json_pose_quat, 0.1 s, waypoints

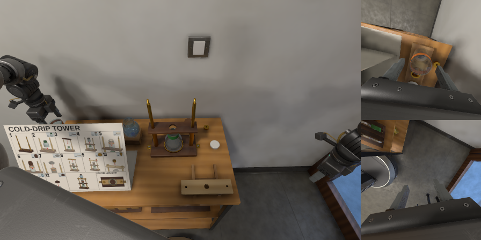R 562 -358 123, 0 0 -100, 84 -54 0, 62. L 393 762 129, -1 0 -100, 92 39 -1, 80. Base. Head 21 49. Camera 123 29 745, 61 23 -76, 36 -93 0
{"right": {"position": [0.562, -0.358, 0.123], "rotation": [0.002, 0.878, 0.478, 0.000], "gripper": 0.062}, "left": {"position": [0.393, 0.762, 0.129], "rotation": [0.002, -0.553, -0.833, 0.002], "gripper": 0.080}, "base": [0.000, 0.000, 0.000], "head": [0.368, 0.862]}

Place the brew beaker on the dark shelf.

{"right": {"position": [0.562, -0.358, 0.122], "rotation": [0.003, 0.878, 0.478, 0.000]}, "left": {"position": [0.394, 0.761, 0.112], "rotation": [0.002, -0.556, -0.831, 0.000]}, "base": [0.000, 0.000, 0.001], "head": [0.358, 0.863]}
